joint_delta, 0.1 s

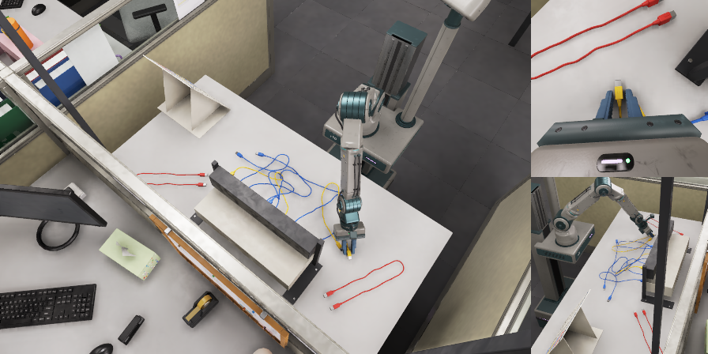R joints -9 42 19 111 -32 -1 9, 576 282 17, 37 38 -85, 70 -71 -1, 22. Torso joints 498. Base. Camera 1088 348 1431, -35 -33 -88, -63 77 -4

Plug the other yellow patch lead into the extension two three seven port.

R500500500500500500500478 B500500500
